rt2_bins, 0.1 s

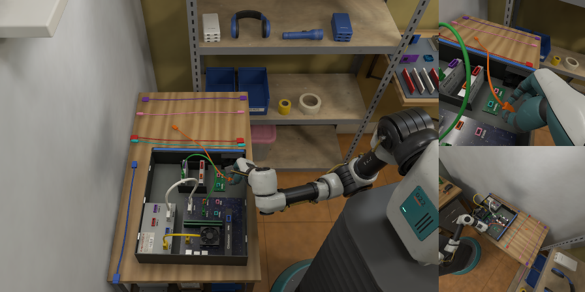R 355 -413 120, 39 -14 -91, -35 -94 0, 3, tips 15 34 124, 15 60 126, 7 44 67, -10 41 60, -22 40 54. Base. Camera 579 215 1215, -16 -57 -81, -96 28 0

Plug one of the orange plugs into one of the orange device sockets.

0 140 131 123 128 127 130 255 128 128 128 128 128 128 128 128 128 128 128 128 128 128 128 128 128 128
